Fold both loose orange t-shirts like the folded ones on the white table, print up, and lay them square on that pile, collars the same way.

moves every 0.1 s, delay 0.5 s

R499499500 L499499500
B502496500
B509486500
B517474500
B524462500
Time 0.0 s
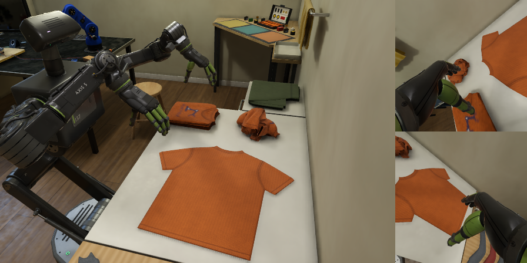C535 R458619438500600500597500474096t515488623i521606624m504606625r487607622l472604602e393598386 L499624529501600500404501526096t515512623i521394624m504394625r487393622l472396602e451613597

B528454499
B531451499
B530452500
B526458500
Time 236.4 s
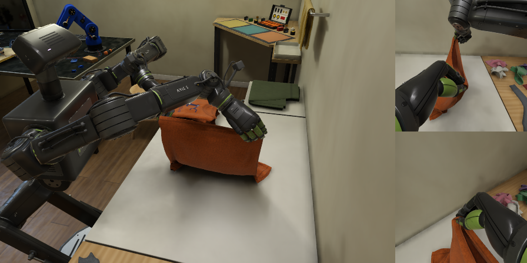C535 R545620430559577524540498408000t513540625i519551626m503551626r488544620l472549609e449585392 L468620450500574433400504505000t514457624i522449626m504448626r487453622l472451609e450598559

R499499501500501500500 B500498500
R499499501 L499499501500500500500
hold
R499499499
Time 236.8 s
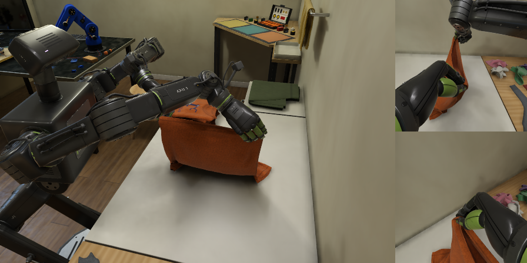C535 R545620430560576524540497408000t513540625i519551626m503551626r488544620l472549609e449585391 L468620450500574433400504504000t514457624i522449626m504448626r487453622l472451609e447599559

hold
hold
hold
hold
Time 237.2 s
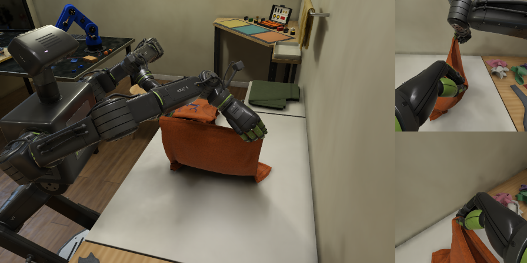C535 R546620430560576523539497408000t513540625i519551626m503551626r488544620l472549609e449585392 L468620450500574433400504504000t514457624i522449626m504448626r487453622l472451609e447599559

hold
R497503495500501501500 L497503495
R496507490500502501500 L496507489501499500500
R495513484500503502500 L494512483501498500500
R494517479500504503500 L493515479501497499500
R493520476500505504500 L492519476502497499500
R493522475501505504500 L492522474502497500500
R493523474501505504500e500506485 L491522474502497500500
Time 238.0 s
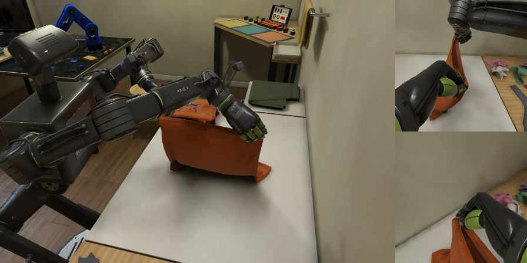C535 R545620430560577523539497408000t513540625i519551626m503551626r488544620l472549609e449585391 L468620450500574433400504504000t514457624i522449626m504448626r487453622l472451609e447599558

R493524474500505504500e500506487 L491523475502497499500
R493523475500505505500e500507488 L491523475502497499500
R493523476500505505500 L492523475502497500500
R493524476500506504500 L492524476502498500500e512506460
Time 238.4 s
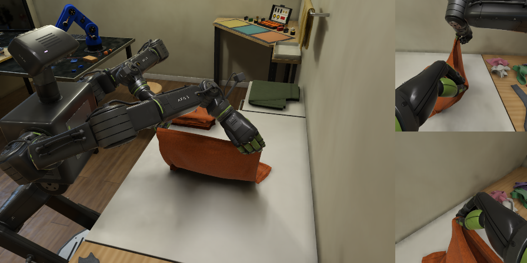C535 R543628422558579520534499406000t513540625i519551626m503551626r488544620l472549609e449587386 L465627442503576435400504501000t514457624i522449626m504448626r487453622l472451609e454598548

R494525477500507504500 L492525477502498499500e510507461
R494524477500507505500 L493524477502498499500t504474488e508509461
R494524477500507505500 L493525477e505512462
R494525478500507504500 L493525477501499500500e505519465
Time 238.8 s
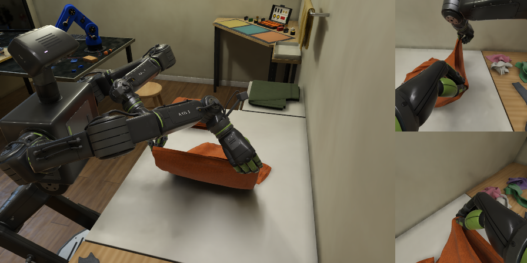C535 R540639411554583516527502404000t513540625i519551626m503551626r488544620l472549609e449590379 L462638431506577437400505497000t514457624i522449626m504448625r487453622l472451609e463598530

R495526478500507504500 L492526478502498500500e505530465
R495525478500507505500 L492525479e503530469
R495525479500507505500 L493526479502499499500e500532470
R495524480500506504500 L493525480502499499500e499539474
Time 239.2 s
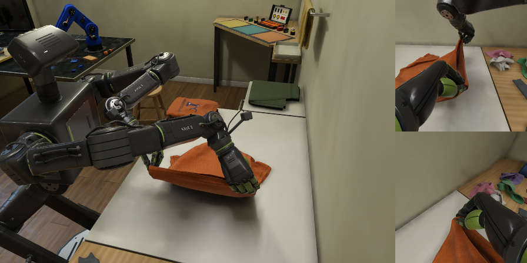C535 R538650400549586512517503402000t513540625i519551626m503551626r488544620l472549609e450594375 L460649420508579439400505494000t514456624i522449626m504448625r487453622l472451609e467601513

R495525480501506504500 L493525480e496544477
R495524481501507504500 L493524481501499500500e494546481
R496524482500507504500 L493525482e491545483
R496522484500506503500 L494523483501499500500e489537483
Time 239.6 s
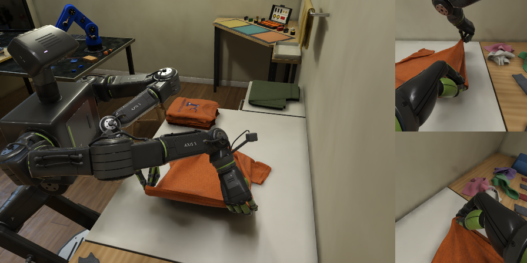C535 R536661390544589507507505400000t513540625i519551626m503551626r488544620l472549609e451599372 L457660410509580441400505492000t514456624i522449626m504448625r487453622l472451609e469612498

R496520486500505503500e502521496 L494520485501499499500e489531485
R497515489500505502500e502520497 L495515489e491525491
R498510492500504501500 L496511493500499500500e493518494
R498504497 L498505497e496509497
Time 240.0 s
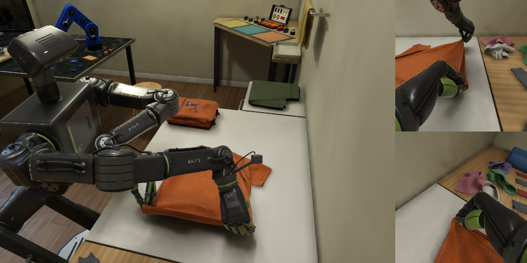C535 R534673381539592505497506400000t513540625i519551626m503551626r488544620l472549609e452606370 L454672402510582444401506491000t514456624i522449626m504448625r487453622l472451609e467629488

L499501500500500500500
hold
R500499500
hold
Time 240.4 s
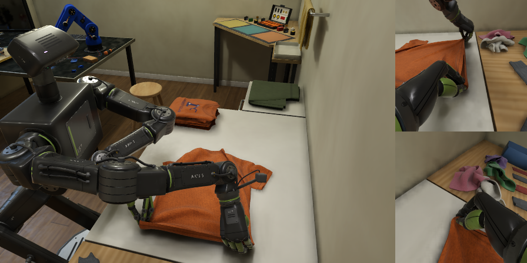C535 R532682375535594502489506401000t513540625i519551626m503551626r488544620l472549609e452613369 L452681395512583445401507489000t514456624i522449626m504448626r487453622l472451609e463643482

L499499501
hold
hold
hold
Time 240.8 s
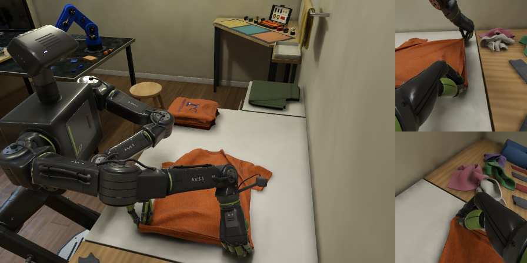C535 R532683374535594501487506401000t513540625i519551626m503551626r488544620l472549609e452614369 L452682394512583445401507489000t514456624i522449626m504448626r487453622l472451609e462646481

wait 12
R499500501 L498500501
R499501501t504523490i501486494m501494497r500502501l500502500 L498502501t504479491i497513494m501507497r500499500l500499500e498509502
R499501500t503508496i502500499m501503499r499509501l499507500 L498502501t502495497i498501499m500499499r500492500l499493500e496513502
R500501500t502499499i501503499m501505499r499511501l500508500 L498501501t502504499i500497499m500497499l500492500e496512501
R500501498t501488500i499513499m501513500r500514501l500514501 L496500500t502515500i501487499m500488499r500484500l500487500e496510500
R499501497t502492501i499508500m501508501r500508501l500506500 L495500500t502509500i501493499m500495500r500494500l500494500e495511499
R499500494t501484500i499514499m500512500r501510500l501511500 L493500499t500515500i500485499m500488500r500488500l500491500e494512498
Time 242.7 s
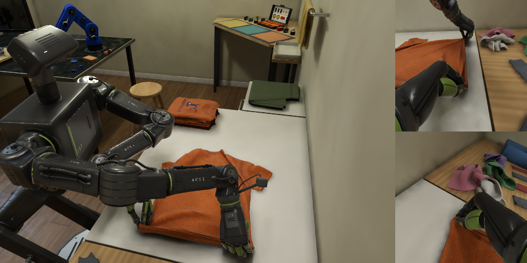C535 R532684373535594501487506401000t513540625i519551626m503551626r488544620l472549609e452614369 L452683394512583445401507489000t514456624i522449626m504448626r487453622l472451609e462646481

R498500493t500494500i500505500m500505500r500507500l501507500 L492499499t500506500i500494500m500495500r500494500l500492500e494510496
R498498491t500493500i500507500m500507500r500510500l500509500 L490498498t500508500i500493500m500492500r500492500l500491500e494509495
R499495491t500497500l500506500 L489495498i500497501r500495500l500493500e493509494
R499490491m500503500 L490490498e492510494
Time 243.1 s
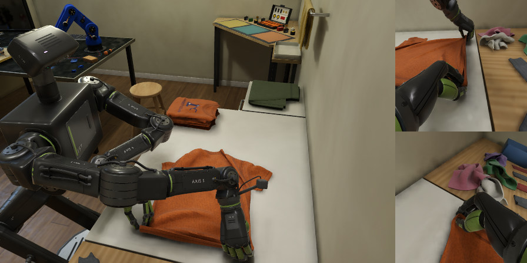C535 R533685373535594501487506401009t515535624i521559625m504560625r487558621l472560610e453615369 L451684394512583445401507489009t515465624i521441625m504440625r487440622l472440609e460651481

R500484493500499501500t500498500i500502500m500502500r500502500l501503500 L492485499i500499500m500498500r500498500l500497500e492509493
R501483498499498501500 L496484501501501500500e496504496
R502483503498496501500t500497500i500502500m500502500r500503500l500503500 L500486504502501500500t500502500i500499500m500498500r500498500l500498500e501497499
R503479506496492501500i500502500m500502500 L504483507503501501500e506491501
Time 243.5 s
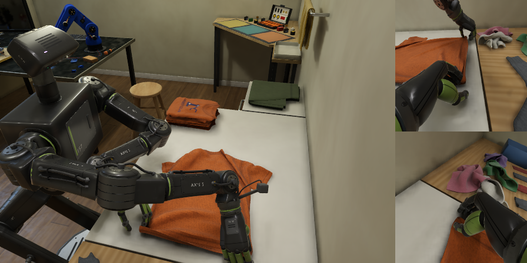C535 R532685369535594501487506401028t515525624i521568625m504568625r488568622l472570609e452615367 L447683393512583445401507489028t515474624i521431625m504432625r487432622l472430609e457655480

R505474507495489502500t500497500i500503500m500503500r500503500l500503500 L505479509504502501500t500503500i500497500m500497500r500497500l500497500e510482502
R505474506494487502500r500502500 L506476510505503501500e514473503
R504477505494486502500t500498500i500502500m500502500 L507476511506503501500t500503500i500498500m500498500r500498500e515468505
R503483502493485503500r500501500 L508481512507503502500e514469507
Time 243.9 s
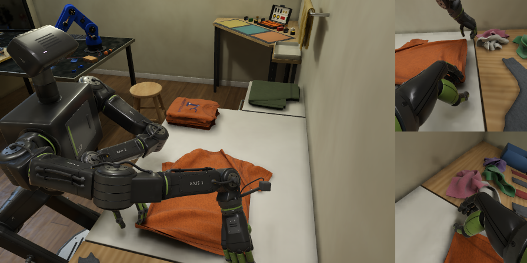C535 R533679366534594501489505401033t515523624i521571625m504571625r488571622l473574609e451612365 L445678392511584446401507490032t515476624i521429625m504429625r487429622l472427609e454658477

R503485501493484503500 L508485512508504502500i500499500m500499500l500499500e512470508
R502489500494485503500 L509488512509504502500e511470509
R502489500494485502500t500499500r500501500l500501500 L509489512509504502500r500499500e509470509
R502490500493485502500 L509491512510504502500e508471510
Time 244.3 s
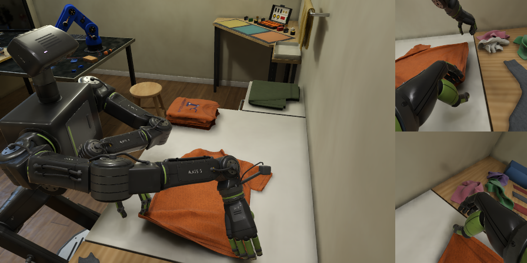C535 R535670369531595500506498400039t515520624i521574625m504574625r487574622l473577609e450607366 L448669396508587451400506493038t515479624i521426625m504426625r487426622l472424609e458651478

R502490501493485503500 L509491512510504502500e507471511
R501492500493485503500 L510492512509504502500e505470510
R501493499493484502500i500501500m500501500l500501500e494500490 L510493512509504503500t500501500i500499500m500499500l500499500e504470512
R501494499494484503500e494502489 L510494512510504503500e503471511
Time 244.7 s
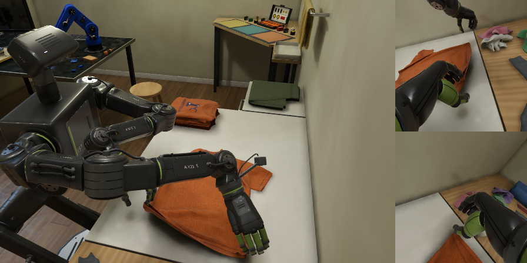C535 R536664368527596497529489405041t515519624i521575625m504575625r487575622l473577609e448603364 L452664401504593462400503499041t515481624i521425625m504425625r487425622l472423609e464638481

R500493499494485503500t500499500r500501500 L510493512510505502500r500499500e501471510
R500494499494485502500 L511494512509505502500e500473510
R499497498494485502500e494503489 L511496513509504502500e500477509
R499497498494486502500e494507488 L510496511508503502500e500484506
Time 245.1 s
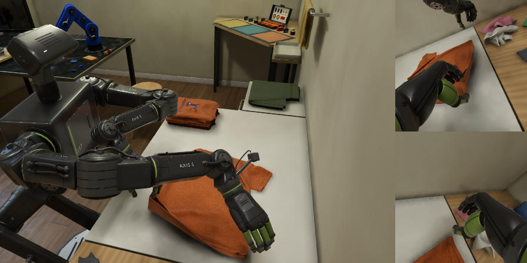C535 R537661368524597493550481415041t515519624i521575625m504575625r487576622l473578609e446600361 L456661406499597476400500505041t515481624i521425625m504425625r487424622l472423609e467625486

R499498497495489502500i500501500 L508498510507503502500t500501500l501499500
R499498498496491502500 L506498507505503501500
R499498499497494501500 L504499506504502501500
hold
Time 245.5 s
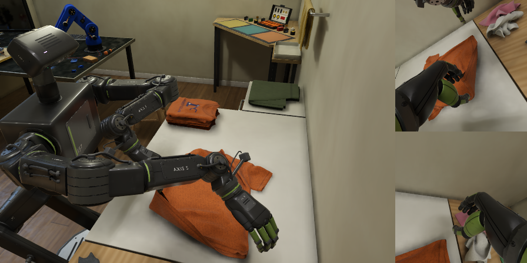C535 R538659367523597489569477431043t515518624i521576625m504576625r487577622l473578609e443600357 L460659412494599490401495512043t515482624i521424625m504424625r487424622l472422609e467613490

R499498501500499500500 L500499502
hold
hold
hold
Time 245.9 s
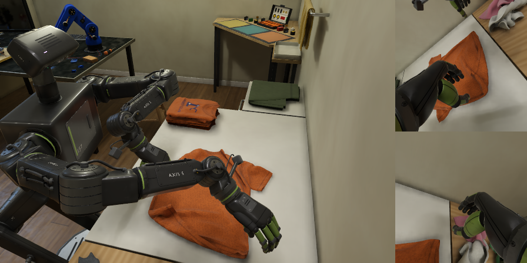C535 R537659365521597486579475445043t515518624i521576625m504576625r487577622l473578609e440601352 L464659415492600500401492515043t515482624i521424625m504424625r487423622l473421609e467609492

B500500501
B499501508
B497503522
B496506539
R498498503 B494508552
B493509562
